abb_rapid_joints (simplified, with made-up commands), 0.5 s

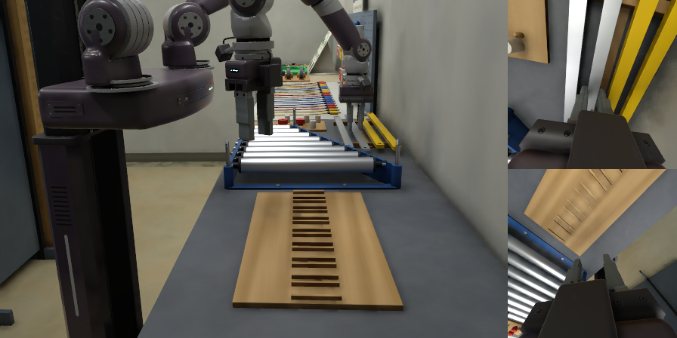R joints 5 -2 35 122 0 24 24, 316 -212 147, 0 0 -100, -49 -87 0, 40. L joints 30 53 20 68 0 39 67, 482 433 26, 0 0 -100, 99 12 0, 19. Torso joints 706. Base. Camera 489 -1042 325, -20 94 -28, 98 20 -3
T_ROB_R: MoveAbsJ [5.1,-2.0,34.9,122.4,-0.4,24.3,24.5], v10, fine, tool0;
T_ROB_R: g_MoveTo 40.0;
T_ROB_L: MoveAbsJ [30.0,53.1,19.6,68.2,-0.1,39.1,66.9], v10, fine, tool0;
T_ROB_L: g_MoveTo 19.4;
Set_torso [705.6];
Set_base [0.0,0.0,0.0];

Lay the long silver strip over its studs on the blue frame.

T_ROB_R: MoveAbsJ [5.2,-2.1,34.9,122.5,-0.3,24.3,24.4], v10, fine, tool0;
T_ROB_L: MoveAbsJ [29.5,50.2,19.8,70.2,-0.1,39.7,67.4], v40, fine, tool0;
T_ROB_L: g_MoveTo 0.0;
Set_base [-0.1,0.0,0.0];
